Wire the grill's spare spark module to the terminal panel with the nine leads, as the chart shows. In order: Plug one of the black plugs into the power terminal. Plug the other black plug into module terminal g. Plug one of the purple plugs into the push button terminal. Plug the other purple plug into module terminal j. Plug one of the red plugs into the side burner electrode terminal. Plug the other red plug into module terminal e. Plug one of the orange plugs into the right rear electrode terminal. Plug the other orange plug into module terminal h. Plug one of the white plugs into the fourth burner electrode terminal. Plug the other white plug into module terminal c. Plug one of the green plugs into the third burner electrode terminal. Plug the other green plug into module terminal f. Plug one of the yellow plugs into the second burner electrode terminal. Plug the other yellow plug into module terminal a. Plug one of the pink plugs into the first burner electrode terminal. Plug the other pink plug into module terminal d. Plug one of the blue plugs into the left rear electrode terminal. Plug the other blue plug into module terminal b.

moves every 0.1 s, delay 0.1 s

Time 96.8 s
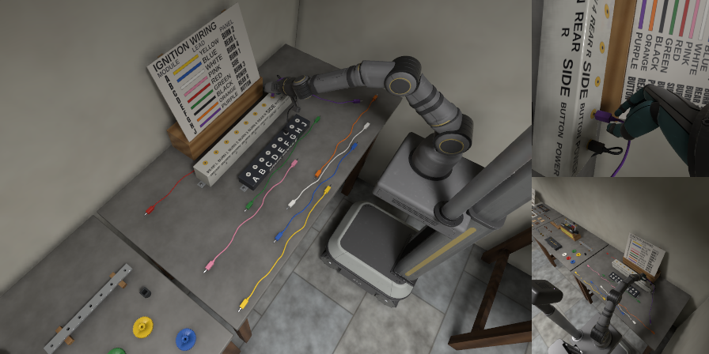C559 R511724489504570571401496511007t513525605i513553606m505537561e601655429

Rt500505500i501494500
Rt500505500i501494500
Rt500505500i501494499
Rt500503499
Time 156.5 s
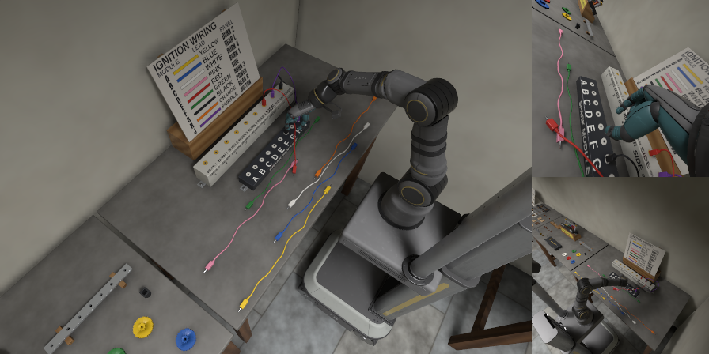C559 R529714429488599491402487488016t513519604i513559605m505537562e598633381

R505532489481510495500
R505532489481510495500
R505532489482510495500
R505533489484509495500
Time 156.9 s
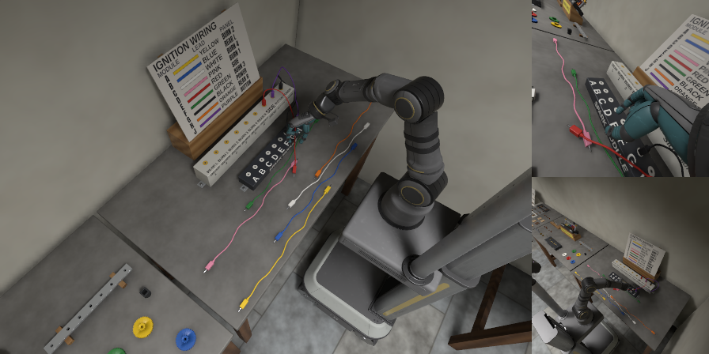C559 R531726424492595469400492503016t513519604i513559605m505537562e593636387

R505533489486508496500
R503531490489506497500
R502527491492504498500
R500521493
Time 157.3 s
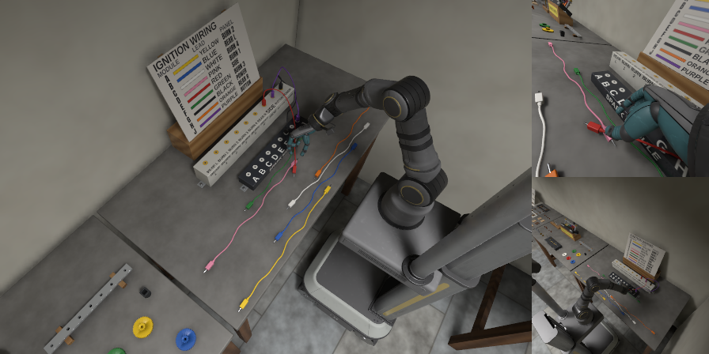C559 R533737420493589454401499514016t513519604i513559605m505537562e589641392

R500514495
R500507498
hold
R500500500
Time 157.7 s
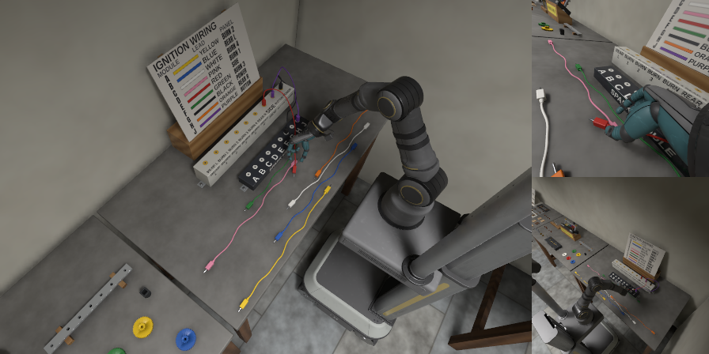C559 R533742418493588452401500515016t513519604i513559605m505537562e586643394

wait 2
R500501498503500498500
R499503494505500497500
R499506489509500495500
R499509487511501494500
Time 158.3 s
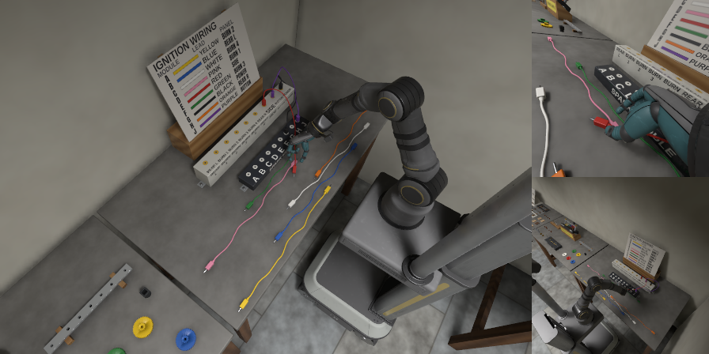C559 R533743417494589455401501515016t513519604i513559605m505537562e586642393

R500512488509501495500
R500514490506501496500
R500514493
R499512495
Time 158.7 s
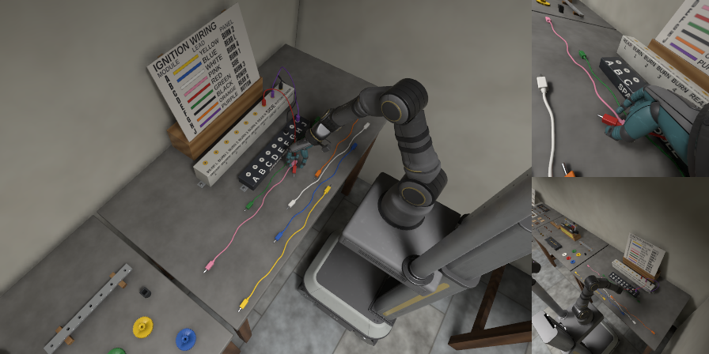C559 R533747413499594465401505516016t513519604i513559605m505537562e586640389

R500507498
hold
hold
R500500500
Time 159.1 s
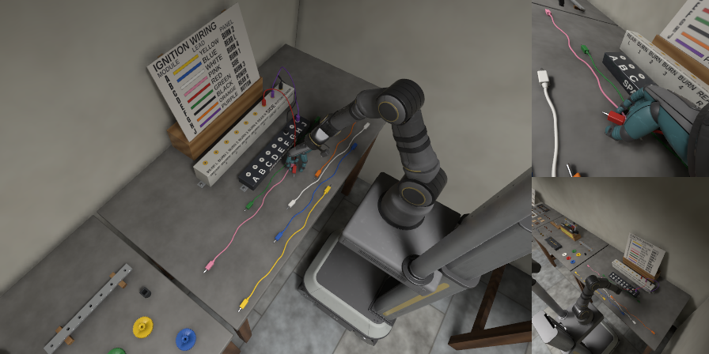C559 R533750412500594466402506516016t513519604i513559605m505537562e585641390

hold
hold
hold
Rt500505500i500497500
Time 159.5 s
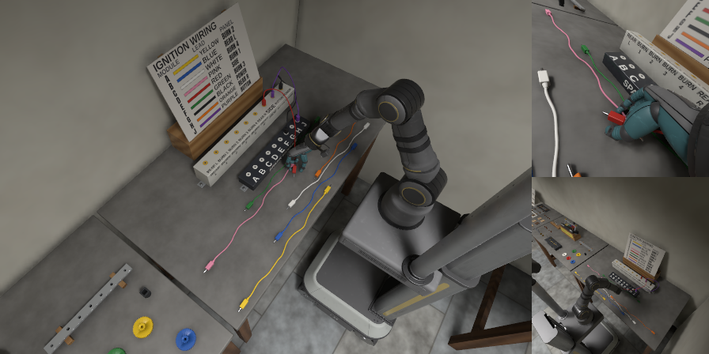C559 R533750412500594466402506516016t513519604i513559605m505537562e585641390

hold
Rt500505500
Rt500504500i500497500
Rt500504500
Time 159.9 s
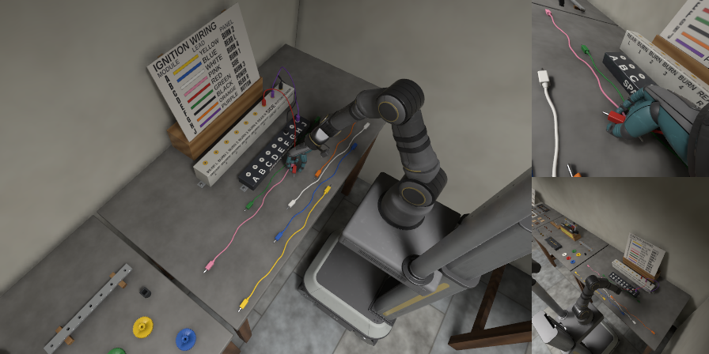C559 R533750412500594466402506516010t513524605i513557605m505537562e585641390

Rt499504500i499497500
Rt500504500i500497500
Rt500504500i500496500
Rt500504500i500496500
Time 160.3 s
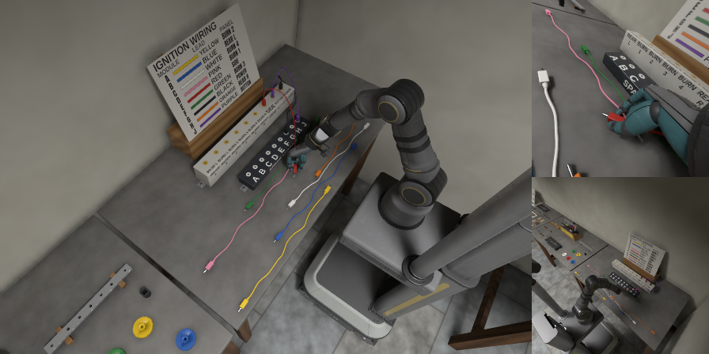C559 R532750412500594466402506516004t513529605i513554605m505537562e585641390

Rt500501500i499500500
Rt501509497i501492498m500500499
Rt502518492i503483493m500500497
Rt502523489i504478490
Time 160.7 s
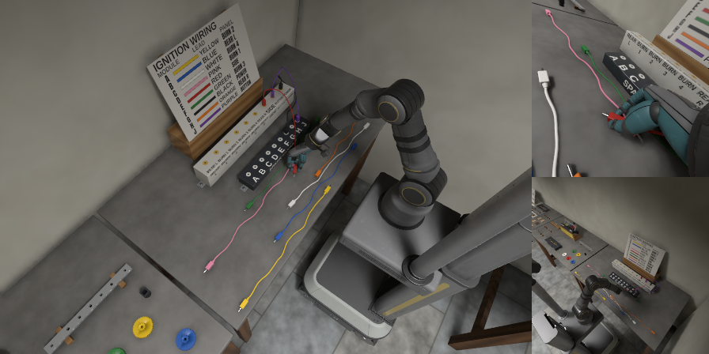C559 R533750412500594466402506516001t513531604i513552605m505537562e585641390

Rt502521490i504478490m500500497
Rt502522490i504478490m500500497
hold
Rm500500497
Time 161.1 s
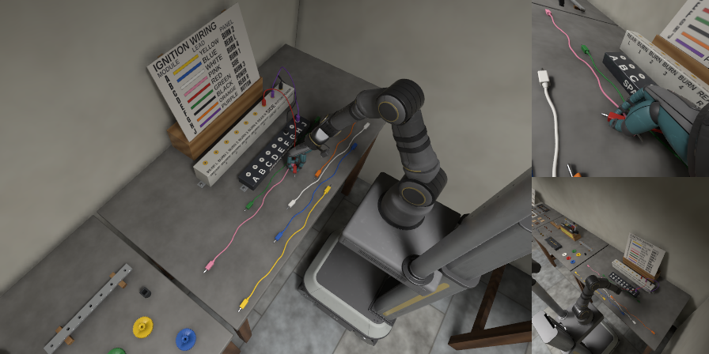C559 R533750412500594466402506516000t513532604i513552605m505537558e585641390

hold
hold
R500495501m500500498
R500490501
R500484502502499501500
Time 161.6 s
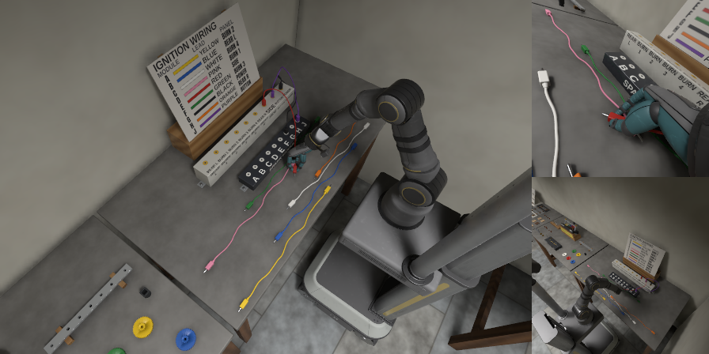C559 R532750412500594466402506516000t513532604i513551605m505537555e585641390

R500480503504497502500m500501498
R499479503507495502500
R499480504510494503500
R498484504514492504500
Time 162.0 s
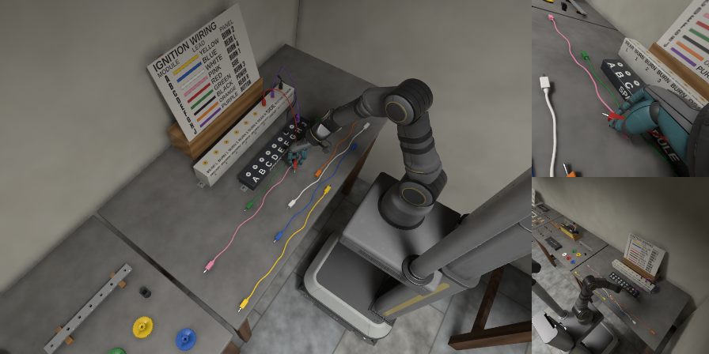C559 R532743413500595470401504513000t513532604i513551605m505538553e588638386

R498488504517490505500
R498491503519489505500
R498492503519489506500
R498492503519489506500
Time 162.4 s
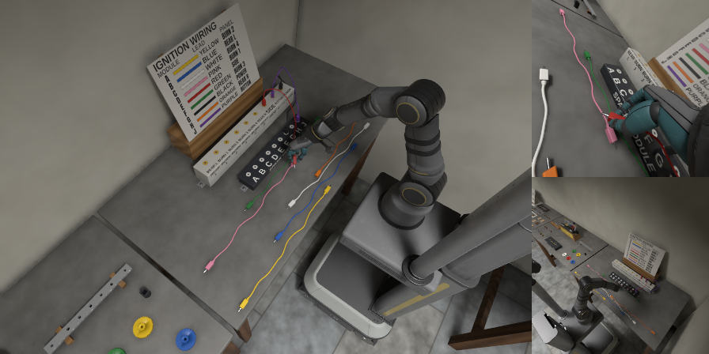C559 R531739414496599489400496502000t513532604i513551605m505538553e593635382

R498492503519489506500
R498492504519489506500
R499493504519489505500
R498493504519488505500
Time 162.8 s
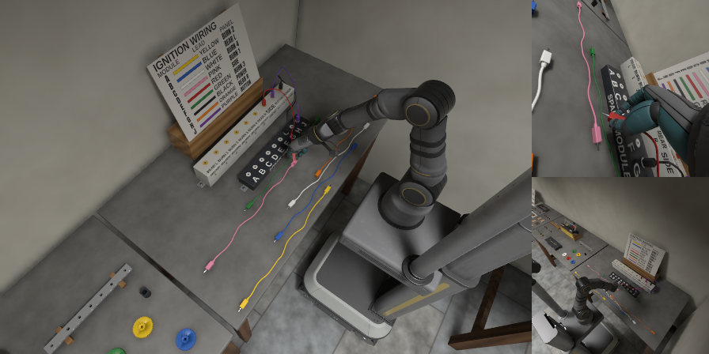C559 R531736416488599512401490487000t513532604i513551605m505538553e596633379

R498493503519488505500
R498493504519489506500
R499493504519489506500
R499494504520489506500
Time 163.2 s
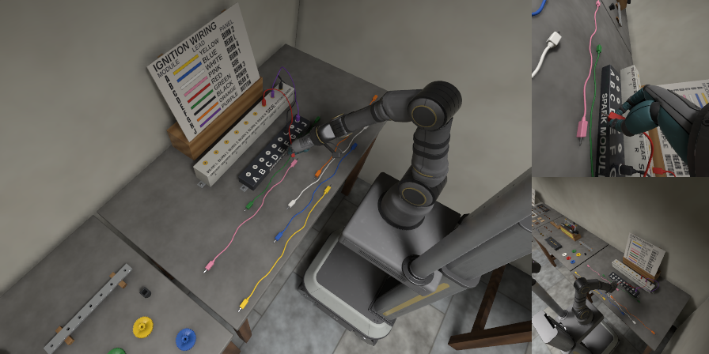C559 R529733418478592533405489470000t513532604i513551605m505538553e598632377

R499494504520488506500
R499494504519488506500
R498494505519489506500
R498494506519489505500
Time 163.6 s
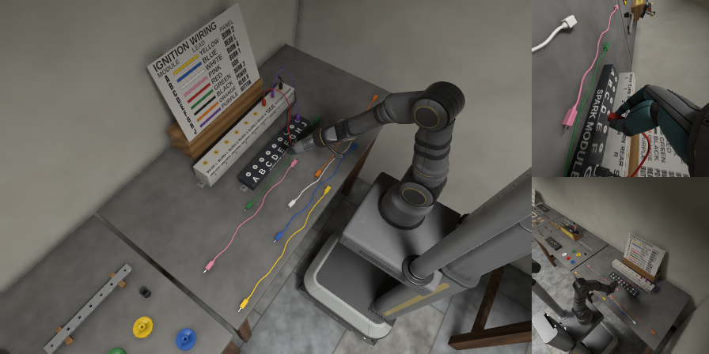C559 R529730420466580550412491454000t513532604i513551605m505538553e599631377

R497495506519490505500
R493498509516491505500
R488502513513492504500
R481507519509495503500
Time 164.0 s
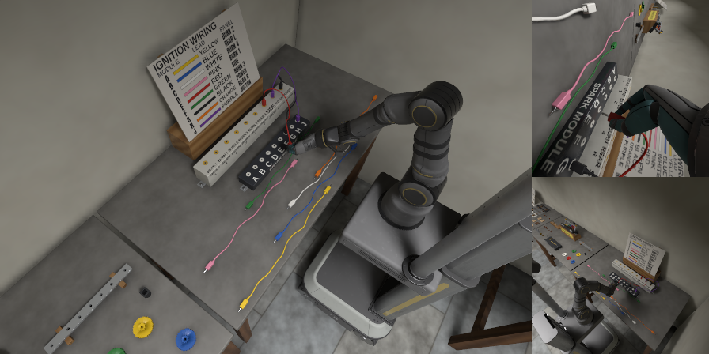C559 R527728422453564561419497442000t513532604i513551605m505538553e598632378

R475511522505497501500
R474513522
R477513520501499500500
R483510514
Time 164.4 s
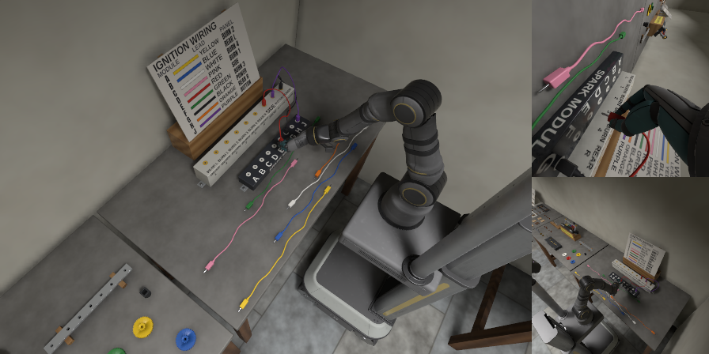C559 R519731429449558564422500437000t513532604i513551605m505538553e590637384

R489507509
R495503504
hold
hold
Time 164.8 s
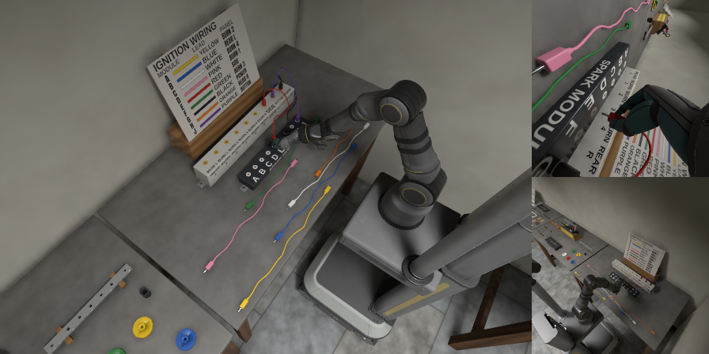C559 R514734433448557564422500437000t513532604i513551605m505538553e585640388

hold
hold
hold
R500500501
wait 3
R501503502500500502500
R501506503501500504500
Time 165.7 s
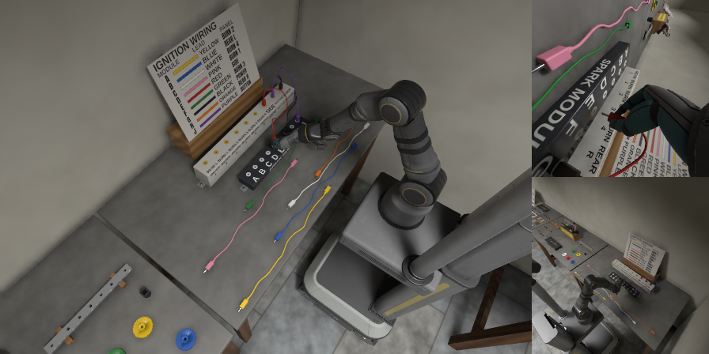C559 R514734433448557564422500437000t513532604i513551605m505538553e585640388

R501507503
R501506502
R501505501
R500504500
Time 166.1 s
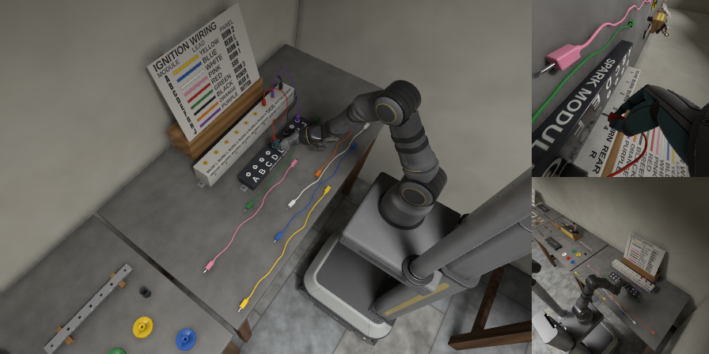C559 R514737434447555564422498437000t513532604i513551605m505538553e583642390

R500505500
R500506500
R500507500
R500507501
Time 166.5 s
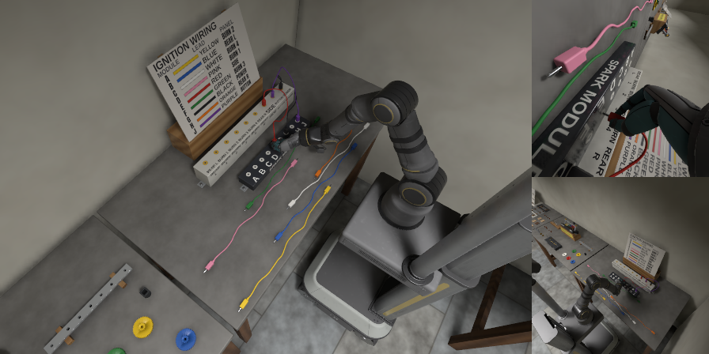C559 R514739434446555564422498437000t513532604i513552605m505538553e582643390

R500508501t503521491i504477490
R501509501
R501508501
hold
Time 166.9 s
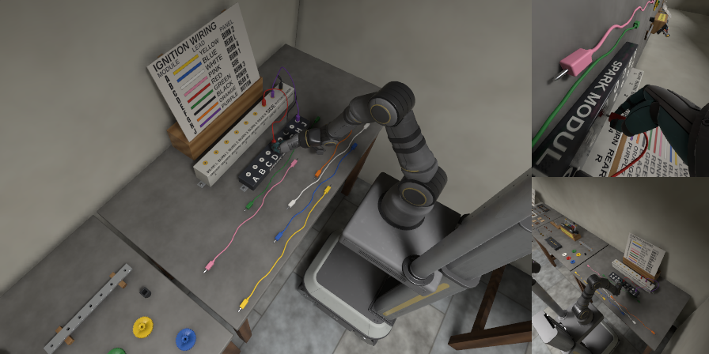C559 R514740434446554564422498437000t512533604i514552605m505538553e581645391

hold
Rt506520491
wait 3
R500502501t505513495i502484494
R500500501t501503499i500496499
R500499501t500499500i500501500
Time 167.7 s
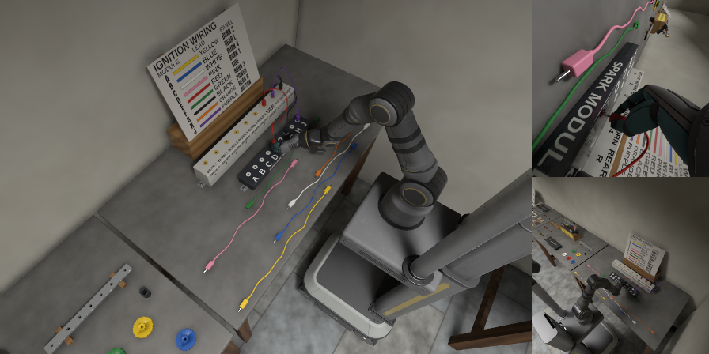C559 R514741434446554564422497437000t511533604i515552605m505538553e581645392

R500498501t500499500i500501500
R500492500t500499500i500502500
R499487500t500498500i500502500
R499484500t499498500i500502500
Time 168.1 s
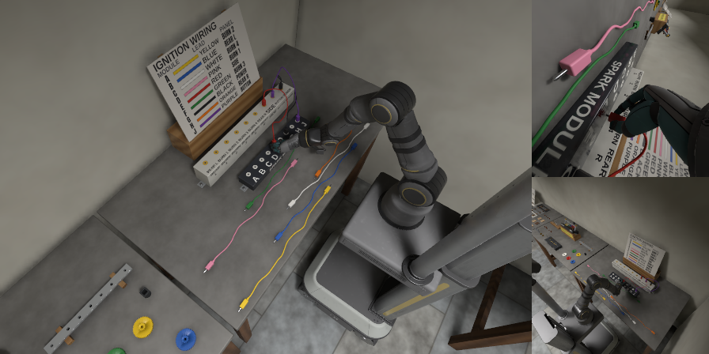C559 R514740434447555564422498437003t511530604i515554606m505538553e582644391

R499484500i500501500
Rt500496500i499499500m500499502
R500495500t501496500m500500505
Rt502496501i499499500m500500505
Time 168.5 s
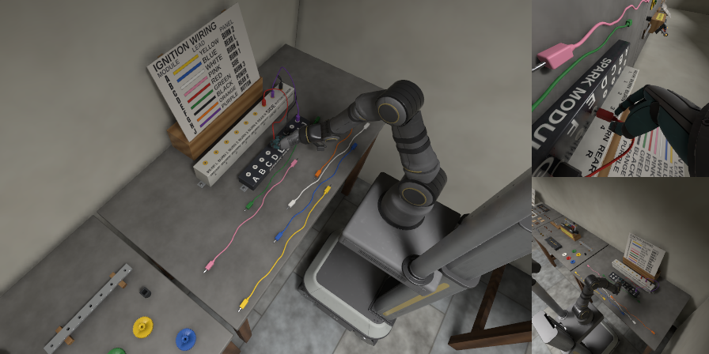C559 R514734434447555564422498437006t510528604i514556606m505537553e585641388

Rm500500505
Ri499500500m500500502
Rt501504500i499497500m500499505
Rt501507500i500495500
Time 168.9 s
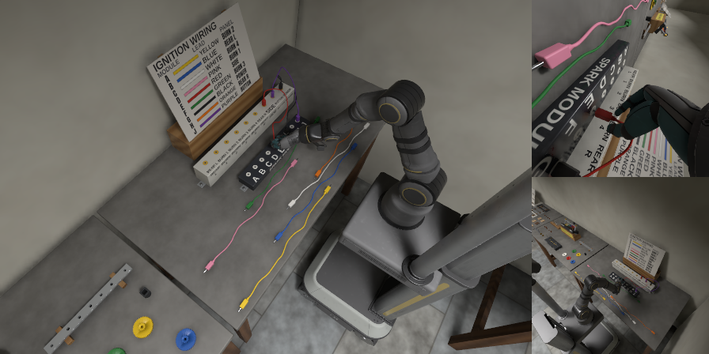C559 R514734434447555564422498437009t512524605i513555606m505537559e585641388

Ri501494500m500500503
Rt500506500i501494500
Rt500506500i501494500
Rt500506500i501494500
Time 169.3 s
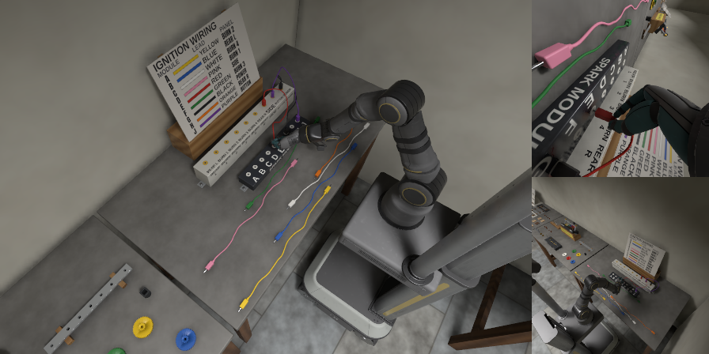C559 R514734434447555564422498437000t513531605i513549606m505537563e585641388

Rt500504498i500495498
Rt501513495i502487495m500500498
Rt502519492i503481492m500500497
Rt502520492i504480492
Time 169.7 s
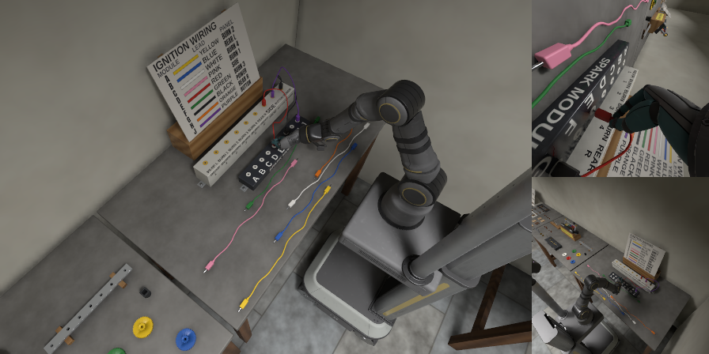C559 R514734434447555564422498437000t513533605i513547606m505537562e585641388

Rt502518493i503482493m500500497
R500503501t501513496i502488496
R500506501t501511497i502491497m500500497
R500509502
